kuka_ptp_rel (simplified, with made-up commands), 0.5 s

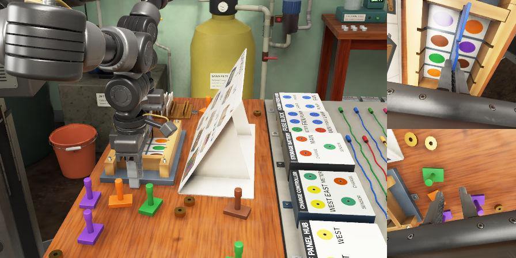R joints 104 53 -118 133 -72 -5 -7, 385 -335 121, 0 0 -100, -12 -99 0, 29. L joints 98 -10 -112 106 -65 1 -72, 377 -42 87, 0 0 -100, -99 12 0, 3. Torso joints 747. Base. Camera 507 -1091 624, 1 89 -45, 100 -2 -2

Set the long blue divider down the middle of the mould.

L: PTP_REL {A1 -3.10, A2 -0.66, A3 -2.40, A4 -2.06, A5 1.13, A6 -2.52, A7 -1.47}
L: GRIP(0.0)
